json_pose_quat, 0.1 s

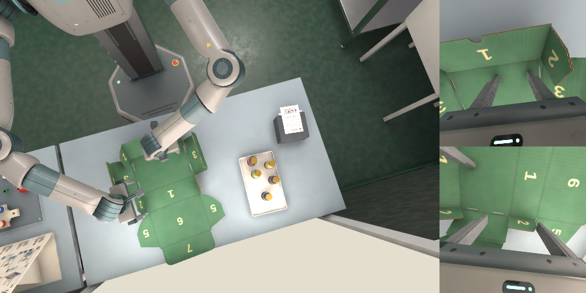R 731 -129 65, -5 3 -100, 100 0 -5, 128. L 595 41 15, 0 0 -100, 0 100 0, 71. Base. Camera 798 202 1132, -14 5 -99, 34 94 0
{"right": {"position": [0.731, -0.129, 0.065], "rotation": [0.030, -0.706, -0.708, 0.006], "gripper": 0.128}, "left": {"position": [0.595, 0.041, 0.015], "rotation": [0.002, 0.002, 1.000, 0.000], "gripper": 0.071}, "base": [0.000, 0.000, 0.000]}

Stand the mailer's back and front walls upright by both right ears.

{"right": {"position": [0.707, -0.129, 0.086], "rotation": [0.047, -0.706, -0.707, 0.024]}, "left": {"position": [0.593, 0.043, 0.000], "rotation": [-0.001, 0.004, 1.000, 0.002], "gripper": 0.072}}
